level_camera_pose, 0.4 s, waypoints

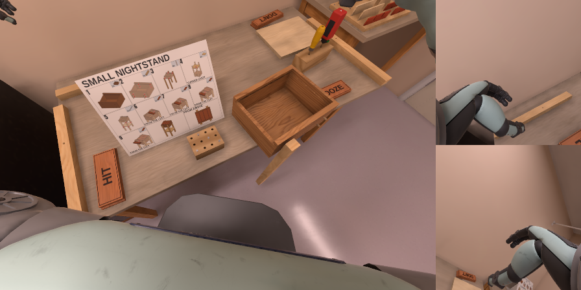R 220 145 439, -7 71 70, -7 -71 71, 64, tips 12 1 105, 18 77 106, 4 78 105. L -529 241 482, 36 91 21, 50 0 -87, 44, tips 12 -11 105, 18 -68 105, 4 -68 106. Base. Head 9 58. Camera 1352, -1 91 42, 100 2 0
R555536360493571570493429571064t500500500i500500500m500500500 L368560371536591521550500413044t500500500i500500500m500500500 B500500500 E500500

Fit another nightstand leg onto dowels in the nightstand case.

R555536360493571570493429571065 L368560370536591521550500413044i500499500 B510570455 E500499
